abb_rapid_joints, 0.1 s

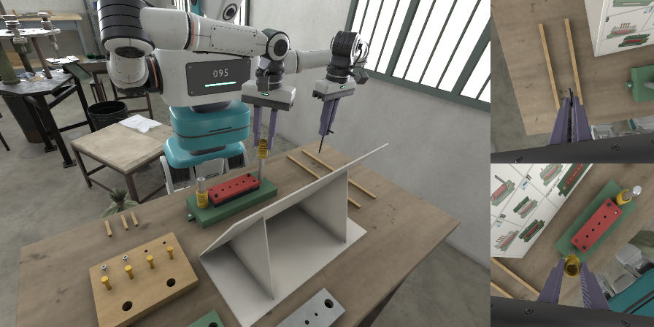R joints 121 4 -98 99 -60 81 141, 330 56 177, 0 0 -100, -76 -64 0, 29. L joints 109 71 -86 128 108 -103 -115, 330 287 168, 0 0 -100, 9 -100 0, 4. Torso joints 310. Base. Camera 854 -282 539, -72 39 -58, 45 89 4
T_ROB_R: MoveAbsJ [121.3,3.9,-97.6,99.3,-59.6,80.6,140.5], vmax, fine, tool0;
T_ROB_R: g_MoveTo 29.3;
T_ROB_L: MoveAbsJ [108.6,70.7,-86.3,127.9,107.9,-102.8,-115.2], vmax, fine, tool0;
T_ROB_L: g_MoveTo 4.2;
Set_torso [310.1];
Set_base [0.0,0.0,0.0];

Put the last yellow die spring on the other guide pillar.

T_ROB_R: MoveAbsJ [120.6,3.8,-98.5,100.1,-60.5,79.5,141.1], vmax, fine, tool0;
T_ROB_R: g_MoveTo 0.0;
T_ROB_L: g_MoveTo 0.0;
